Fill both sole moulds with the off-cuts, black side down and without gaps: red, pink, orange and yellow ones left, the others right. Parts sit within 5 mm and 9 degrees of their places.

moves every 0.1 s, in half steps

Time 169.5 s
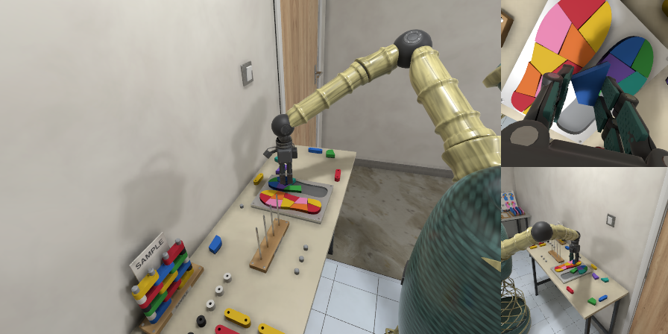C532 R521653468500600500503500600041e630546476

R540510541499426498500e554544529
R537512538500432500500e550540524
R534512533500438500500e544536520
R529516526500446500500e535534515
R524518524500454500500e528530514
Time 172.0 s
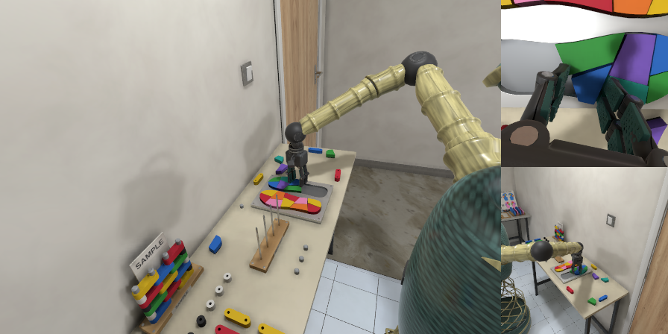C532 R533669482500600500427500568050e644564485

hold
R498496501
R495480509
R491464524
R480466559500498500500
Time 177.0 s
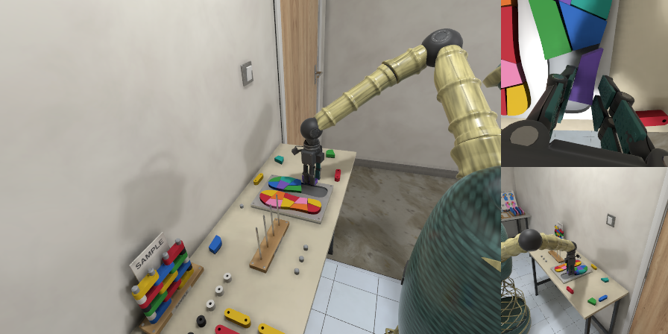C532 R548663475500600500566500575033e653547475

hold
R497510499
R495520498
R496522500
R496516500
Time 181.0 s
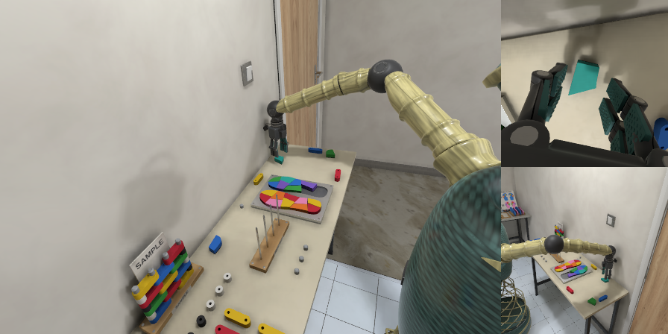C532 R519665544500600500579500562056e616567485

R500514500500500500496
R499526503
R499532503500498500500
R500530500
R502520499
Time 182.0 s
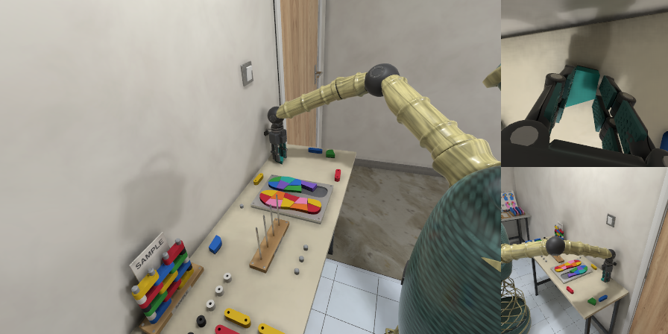C532 R519672545500600500578500562036e614571486

R499476498e511496500
R502452495500494500500
R506448478500474500496
R508456459500454500500
R513470446500438500500
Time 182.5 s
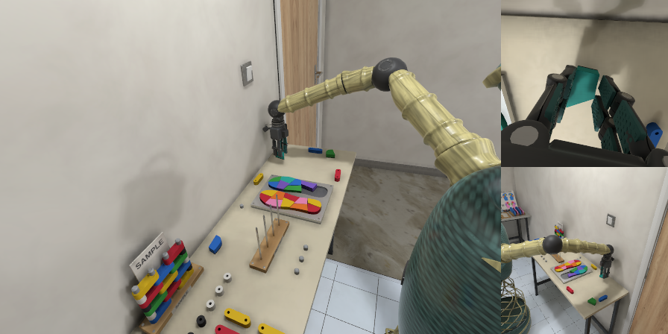C532 R520662539500600500561500579034e619566485

R515480441498428501500e551490502
R517486440498424501500e553500505
R516492438497424499500e545502504
R516492436497424499500e543502503
R516494438499424498500e540502502
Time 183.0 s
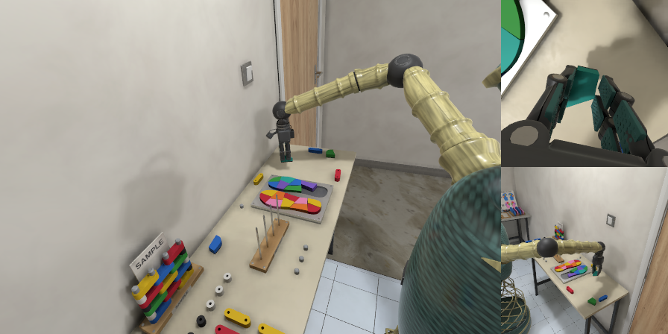C532 R525659522500600500495500600033e632565486

R516496438498424501500e538504503
R516498438497424499500e537508504
R516498438497426499500e534508503
R516498438497424499500e532510503
R516498436497424499500e532510503
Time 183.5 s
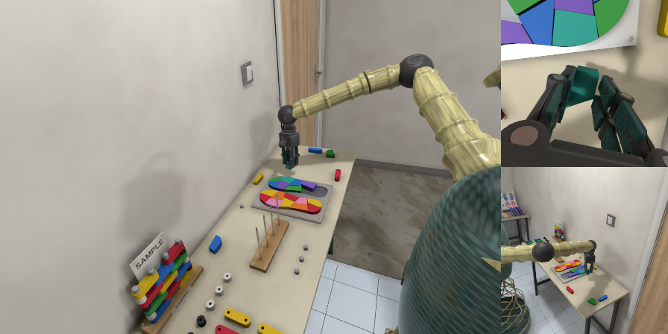C532 R529659508500600500436500577033e642566486

R516498438498424501500e529510502
R516500438498424501500e527510501
R516500438498426501500e525512502
R516502436497426499500e523512503
R516502438497424499500e519510503
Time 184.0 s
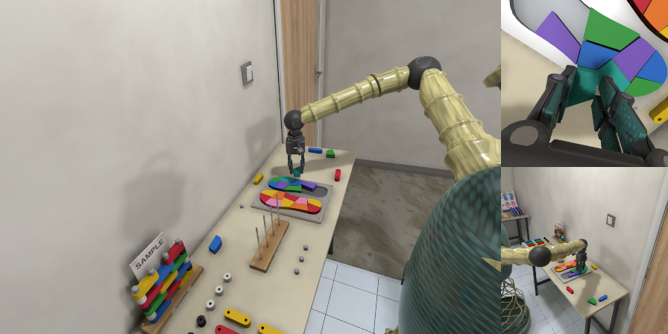C532 R534659489500600500400500509033e650569487

R516502438497424499500e516510502
R515502439498428501500e516510502
R513504446500434500500e512510501
R513504450499440498500e510508502
R511504456497446499500
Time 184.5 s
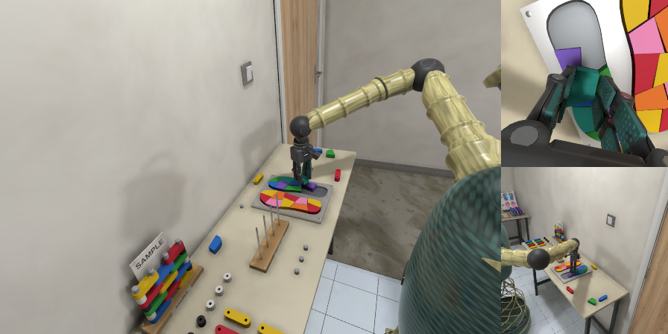C532 R538660476500600501412500453033e653571487

R509506461498454501500
R508506468498462501500
R507506475497470499500
R503508483499478498500
R503510488500486500500
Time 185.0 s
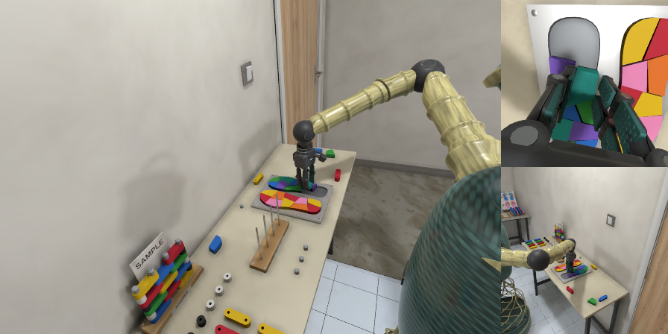C532 R540662468500600500433500426033e654572487

hold
R501500497
hold
hold
R500508500500498500500
R500518500
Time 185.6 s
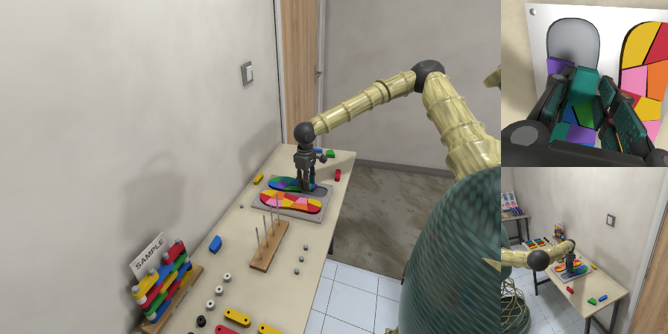C532 R540664467500600500435500424033e654573488

R500520504e495512504
R497516508e498512505
R498514505
R498512501
R499508498
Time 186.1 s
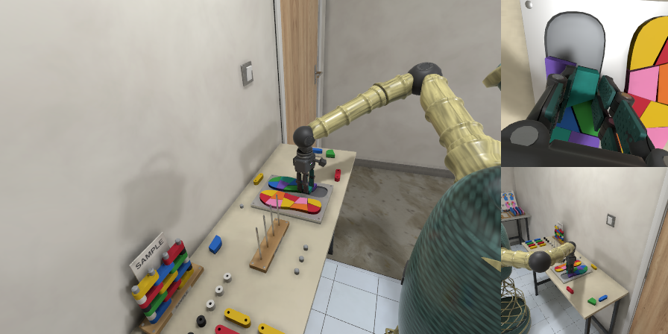C532 R540668469500600500435500424033e653575489

R498504496
hold
R499500498500500500511
hold
hold
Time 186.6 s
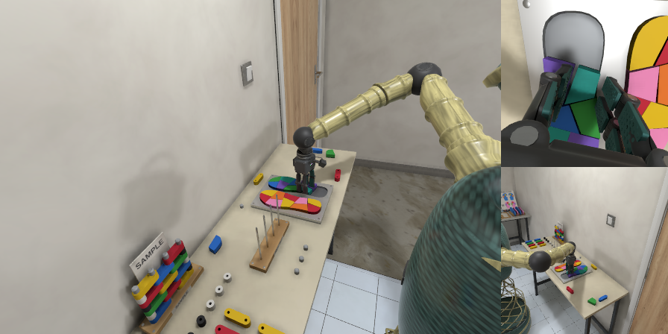C532 R540669468500600500435500424044e653575489

hold
R499498498
R492482492500502500500
R480468485500506500500
R451470469502518499500
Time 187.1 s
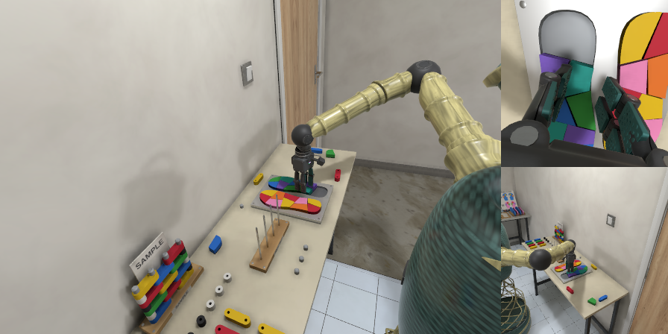C532 R537664466500600500432500427044e651573488

R424480451502530499500e409462492
R406490441500534500500e390464489
R405494439500536500500e385466483
R405494437501536502500e383470477
R402496436501538502503e385472472
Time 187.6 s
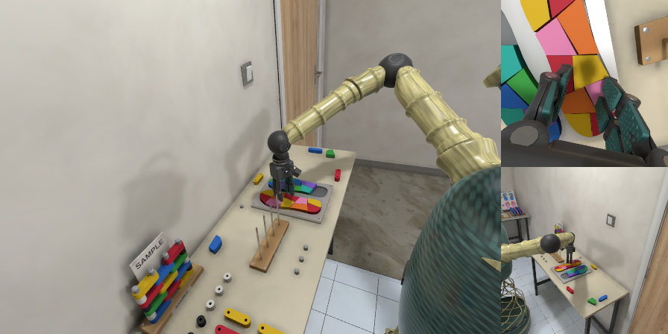C532 R513662450500600500412500453044e623563484

R402498436501538502500e387474467
R404498435501536502500e389478462
R405498437501536502500e392482458
R403500438501538502500e395486455
R403502438501538502500e395490450
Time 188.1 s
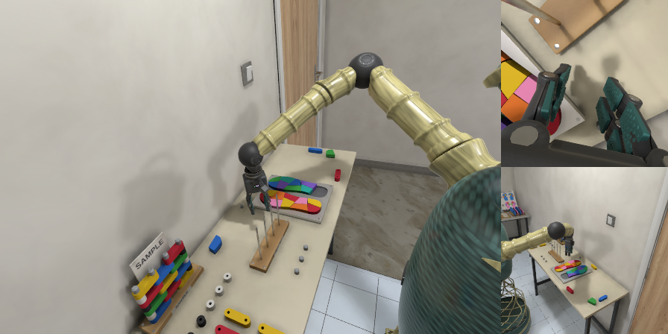C532 R487662433501600500401501486047e592557473

R403500438501536502500e400494448
R405500437501536502500e404498446
R408502440499536503500
R415502446499532503500
R424502451501530502500
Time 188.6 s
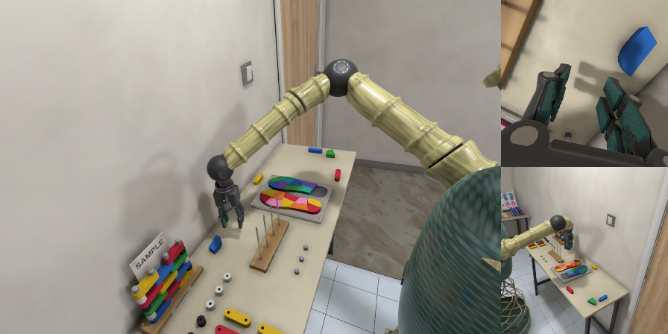C532 R462662417501600500402501518047e567557458

R433502457501526502500e438508453
R443504464501522502500e449512464
R455506472501518502500
R463504475501514502500
R471506480501510502500
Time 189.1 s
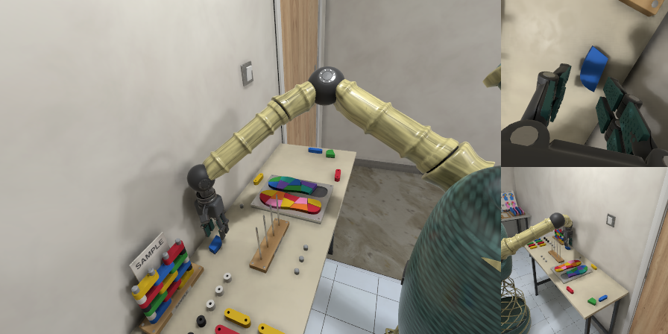C532 R449663409500600500406500535047e553558447

R482506488500508500500
R492504497
R497502499
R499500498
hold
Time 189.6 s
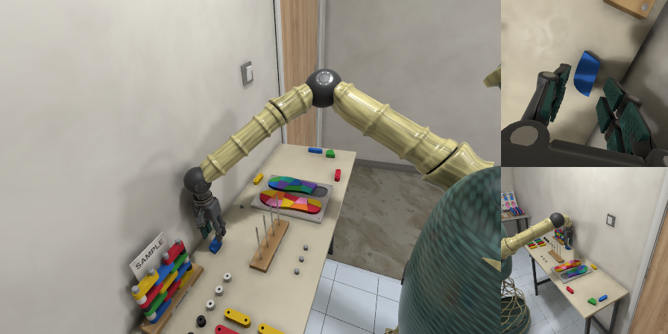C532 R447664408500600500407500537047e550559445

R500502500501500502497
R503514501
R503526501500498500500
R502534499
R499532498e493520505
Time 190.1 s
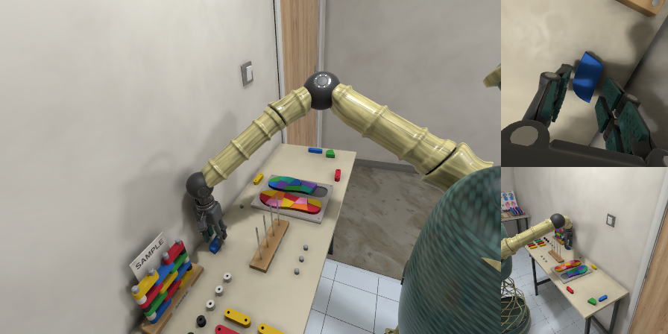C532 R448669408500600500407500537044e549561446

R501524497
R502514499500500500479
R500504500
hold
hold
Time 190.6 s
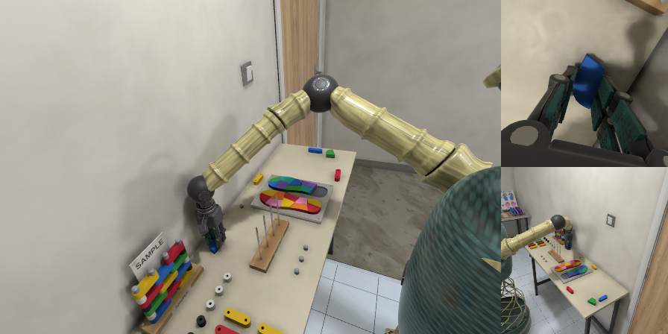C532 R448673408500600500407500537029e549563446

R500496500
R503474501
R507452506500504500500
R530446524500514500500
R556456547500526500500e562458532
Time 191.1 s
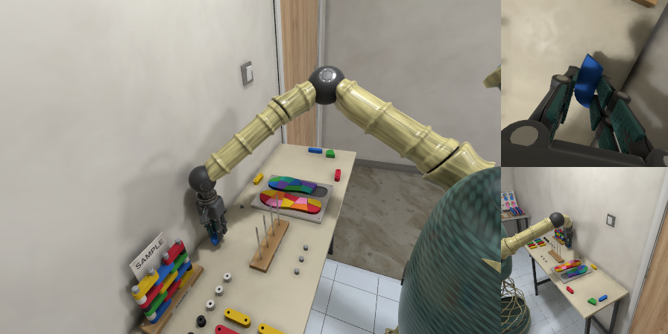C532 R452664411500600500410500543027e553558447

R577470565500536500500e578460544
R587480573500540500500e583462544
R591486572499542498500e585462539
R593490568499542498500e585464535
R595494567501542497500e585466530
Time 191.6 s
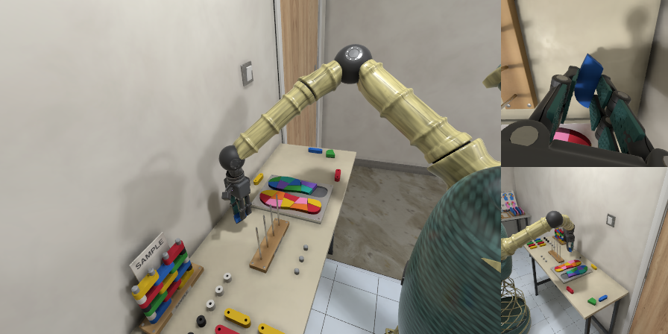C532 R476659430499600500432500573027e576547458

R596496565501544497500e586468527
R598498559499544498500e587470523
R601498556499542498500e590470520
R604498552502542499500e592472516
R606498547502544499500e593472512
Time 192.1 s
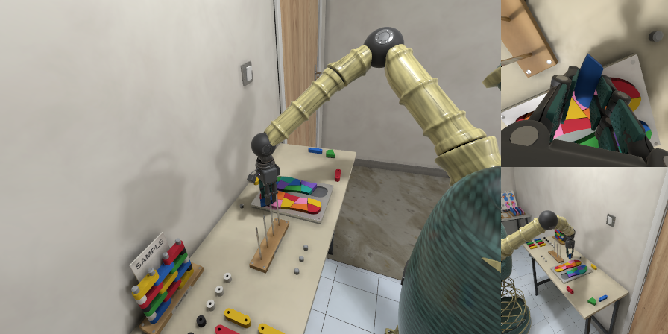C532 R500659444499600500462500593027e600539464

R608500542501544497500e593474507
R609500539501542497500e593476503
R609502535501542497500e592478501
R607502529501540497500
R601502525501538497500
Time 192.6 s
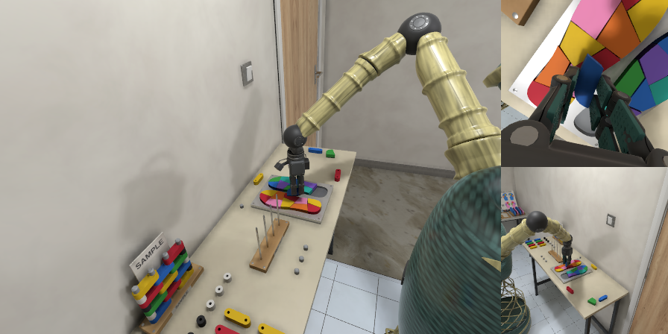C532 R529660454499600500501500600027e626533465

R593504522501534497500
R582504518501530497500e571492493
R570506515501526497500
R558506512501522497500
R545508508500516500500
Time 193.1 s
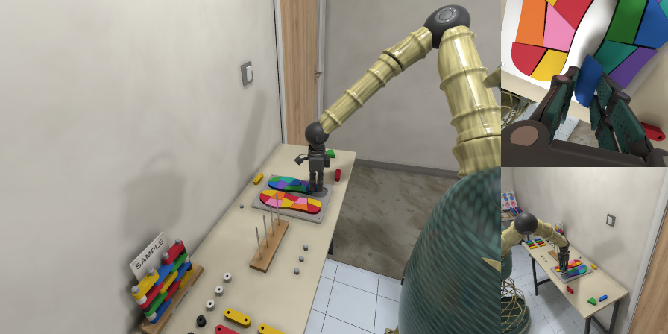C532 R551661459500600500529500596027e644530463

R531508506500512500500
R522510506502508499500
R510506502501504497500
hold
R499500498
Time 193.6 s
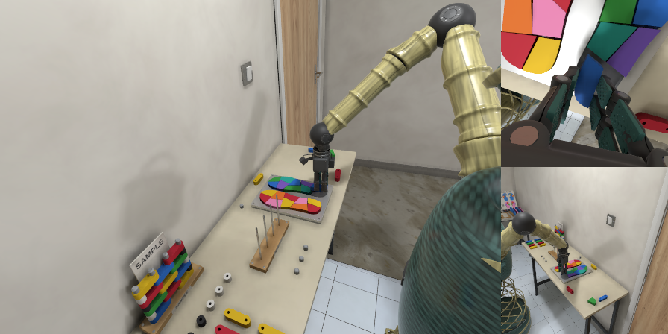C532 R555663460500600500534500594027e647530462

hold
hold
hold
R499508498
R498520501e491510510
R496522502
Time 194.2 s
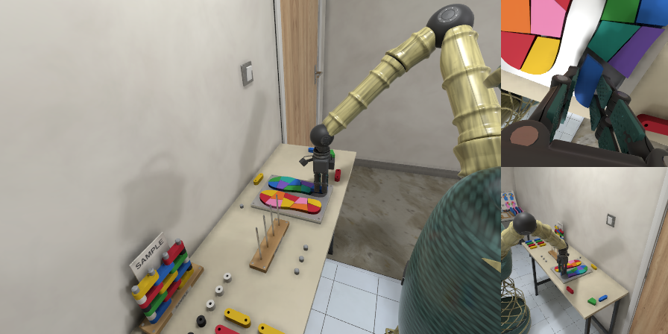C532 R555665460500600500534500594027e646531463

R495516504
R498512501
R499512498
R499514498
R498514496
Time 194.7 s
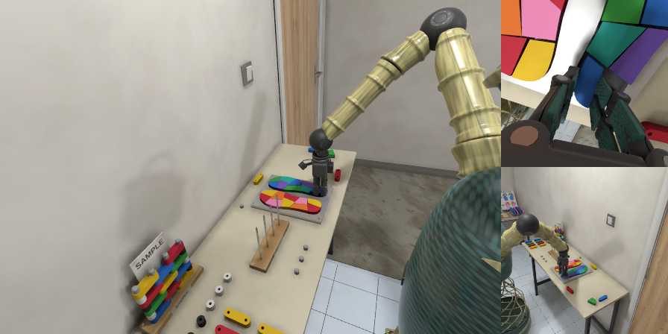C532 R554669460500600500534500594027e643532465

R498510496
hold
hold
R500500500500500500511
hold
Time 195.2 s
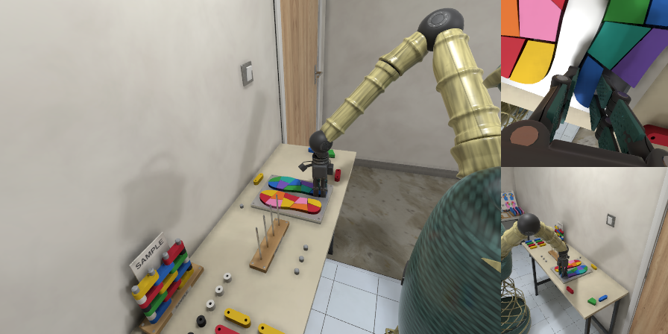C532 R554671460500600500534500594029e642532465

hold
hold
R502496499
R501476502
R505458511e539496494
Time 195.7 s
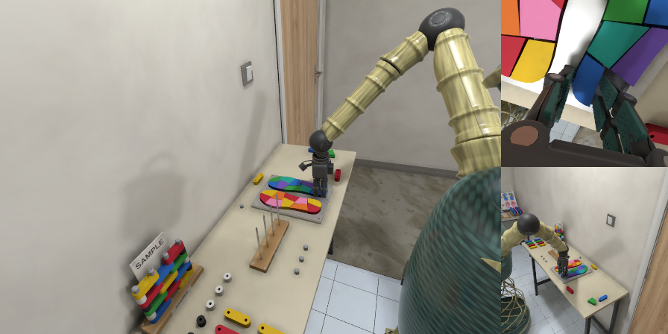C532 R554669460500600500534500594038e643531464

R517462543e559510505
R532478578500500500505e567524512
R542490606500502500500e568532516
R546494615500502500510e566538517
R547496617e557538516
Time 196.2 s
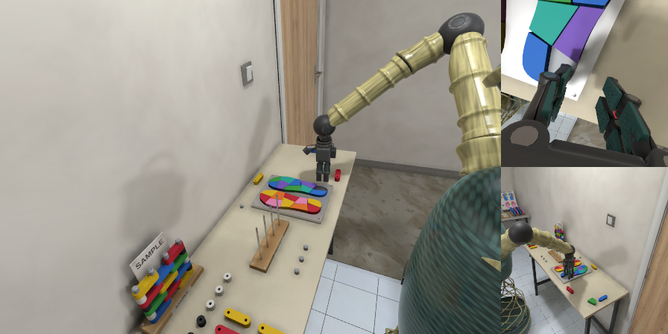C532 R562663481499600500534501594049e661538467

R547498617502502499507e548538516
R546500620e540538515
R546500620502502499506e532538514
R546500615e526536515
R545500611502502499506e518534516
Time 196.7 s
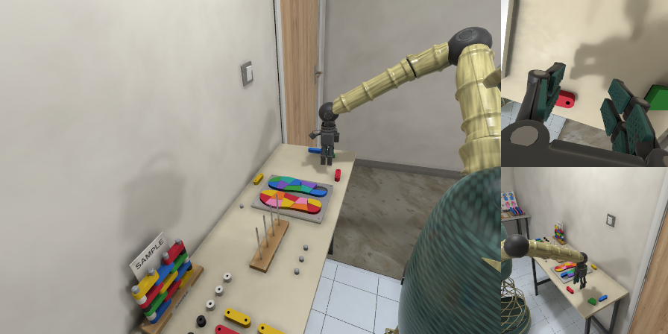C532 R575663513499600499536501593061e673549472

R542502604e509530516
R538504595502502499507e505528515
R532502582e502526514
R527504571e497522512
R523504558e494518511
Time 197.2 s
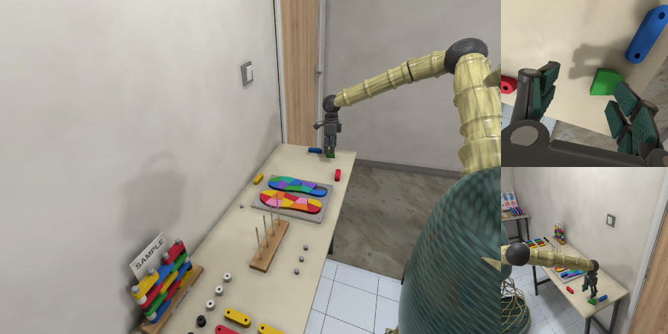C532 R583663536499600499537501593073e675557476

R518504547e495514509
R512506532e495512509
R507506521502502499500
R505502511
R501500502
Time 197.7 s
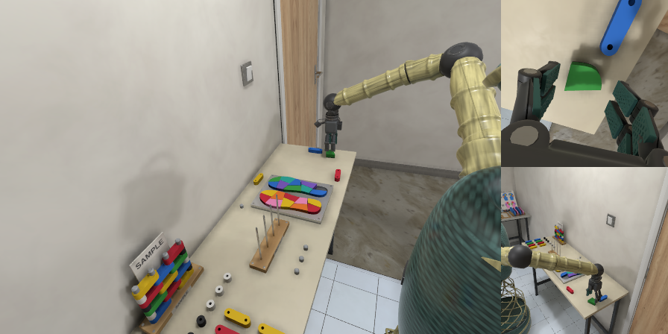C532 R588665546500600500538500593073e674560477

hold
hold
R497512499500500500496
R496524502
R496530502
